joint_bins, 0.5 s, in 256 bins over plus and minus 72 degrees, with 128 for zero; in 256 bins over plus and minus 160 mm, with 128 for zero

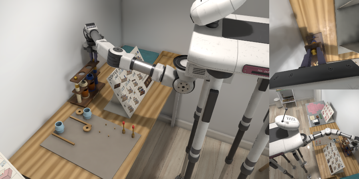R joints -3 100 98 54 78 89 49, 854 -272 222, 1 -1 -100, -99 16 -1, 19. Torso joints 685. Base. Camera 217 1004 1126, 20 -74 -64, -96 -28 1

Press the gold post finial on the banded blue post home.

128 128 128 128 128 128 128 79 128 128 128 128
